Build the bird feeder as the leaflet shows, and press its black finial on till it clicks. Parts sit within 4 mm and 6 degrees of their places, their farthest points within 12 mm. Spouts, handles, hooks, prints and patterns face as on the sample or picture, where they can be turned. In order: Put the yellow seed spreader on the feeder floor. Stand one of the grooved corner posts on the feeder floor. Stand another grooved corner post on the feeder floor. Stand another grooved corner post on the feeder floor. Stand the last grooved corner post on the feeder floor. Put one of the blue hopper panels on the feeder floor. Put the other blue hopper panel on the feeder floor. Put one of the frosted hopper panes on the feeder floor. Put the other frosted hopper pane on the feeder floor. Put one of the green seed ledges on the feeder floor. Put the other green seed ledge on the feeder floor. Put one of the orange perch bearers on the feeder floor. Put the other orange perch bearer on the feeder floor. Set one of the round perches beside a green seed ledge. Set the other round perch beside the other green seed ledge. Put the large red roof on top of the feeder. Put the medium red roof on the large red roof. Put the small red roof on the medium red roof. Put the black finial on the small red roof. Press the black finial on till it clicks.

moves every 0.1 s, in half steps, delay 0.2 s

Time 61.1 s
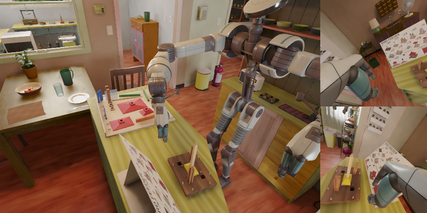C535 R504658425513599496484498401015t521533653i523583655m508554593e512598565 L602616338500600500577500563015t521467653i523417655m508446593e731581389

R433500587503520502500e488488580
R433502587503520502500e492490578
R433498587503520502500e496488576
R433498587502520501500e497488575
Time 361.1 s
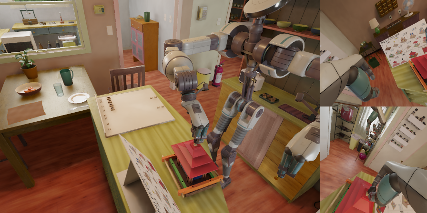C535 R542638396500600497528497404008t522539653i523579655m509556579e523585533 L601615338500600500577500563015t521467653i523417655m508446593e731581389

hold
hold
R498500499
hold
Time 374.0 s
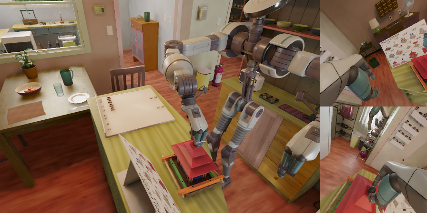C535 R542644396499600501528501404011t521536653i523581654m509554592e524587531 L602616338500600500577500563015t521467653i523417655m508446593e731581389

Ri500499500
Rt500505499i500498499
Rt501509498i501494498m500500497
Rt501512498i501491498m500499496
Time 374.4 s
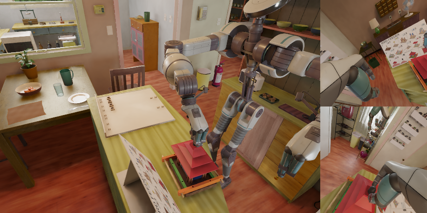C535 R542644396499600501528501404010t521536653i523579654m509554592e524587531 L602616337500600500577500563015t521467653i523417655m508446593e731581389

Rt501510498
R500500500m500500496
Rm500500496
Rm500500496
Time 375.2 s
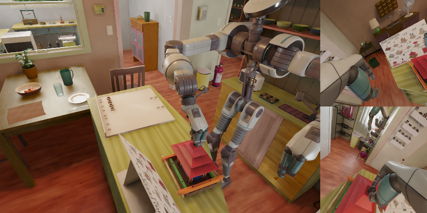C535 R542644396499600501528501404008t521538653i523579655m509554583e524587531 L602616338500600500577500563015t521467653i523417655m508446593e731581389

R500496500
R500494500m500501498
R500500500
Rt501510497i502490497m500502499
hold
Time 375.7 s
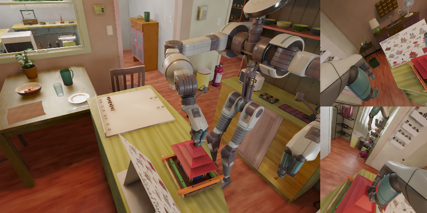C535 R542644396499600501528501404008t521538653i523579655m509554579e524587531 L602616337500600500577500563015t521467653i523417655m508446593e731581389

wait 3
Rt500506499i500494499
Rt500501500i500499500
R500498500t500499500i500501500
hold
Rt500499500i500501500
hold
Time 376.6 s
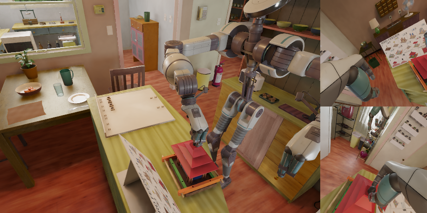C535 R542644396499600501528501404012t521536653i523581655m509556579e524587531 L602616338500600500577500563015t521467653i523417655m508446593e731581389

Rt500498500i500502500
hold
Rt500498500m500500501
Rt500498500m500499507
Ri499501500m500500507
Rm500500507
Rm500499507
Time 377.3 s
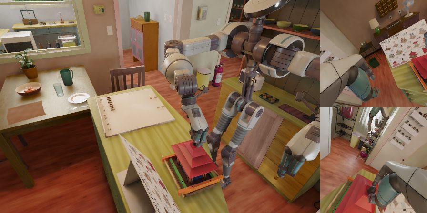C535 R542644396499600501528501404015t521533653i523582655m509555583e524587531 L602616338500600500577500563015t521467653i523417655m508446593e731581389

Rm500498505
Rm500499504
R500494500m500501502
R500478500
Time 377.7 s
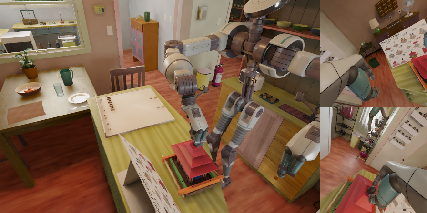C535 R542644396499600501528501404015t521533653i523583655m509554591e524587531 L602616338500600500577500563015t521467653i523417655m508446593e731581389

R500458503
R502444511
R506444529
R510458560e472468554
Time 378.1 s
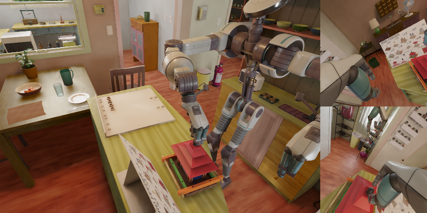C535 R542636397499600501528501404016t521533653i523583655m509555592e523583532 L602616337500600500577500563015t521467653i523417655m508446593e731581389

R513472587m500500501e463472580
R514480602e462482591
R514486602e466488592
R514488595e471490586
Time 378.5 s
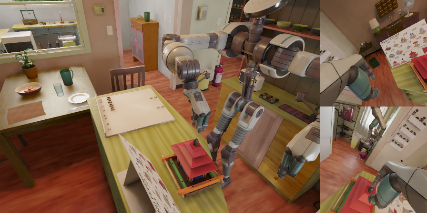C535 R545628413499600500528500404015t521533653i523583655m509555593e516577548 L602616337500600500577500563015t521467653i523417655m508446593e731581389

R514490582e479492572
R510494560e486494552
R507496535
R504500515
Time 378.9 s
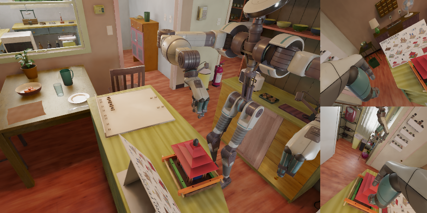C535 R547626431499600500528500404016t521533653i523583655m509555593e511575564 L602616338499600500577500563015t521467653i523417655m508446593e731581389

hold
R498500499
hold
hold
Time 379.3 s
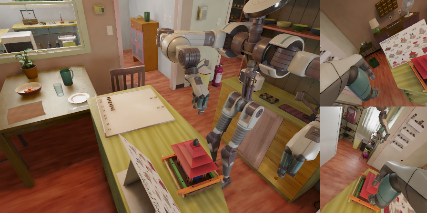C535 R548626432499600501528501404016t521533653i523583655m509555593e511575566 L602616337500600500577500563015t521467653i523417655m508446593e731581389

hold
hold
hold
hold
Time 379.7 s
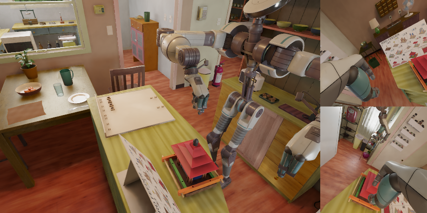C535 R548626433499600501528501404016t521533653i523583655m509555593e511575566 L602616338500600500577500563015t521467653i523417655m508446593e731581389

hold
hold
hold
hold
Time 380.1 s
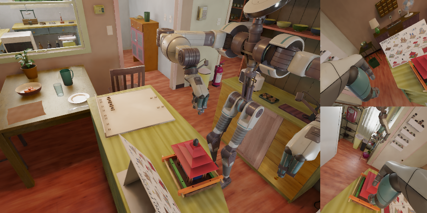C535 R548626432499600501528501404016t521533653i523583655m509555593e511575565 L602616338500600500577500563015t521467653i523417655m508446593e731581389

done
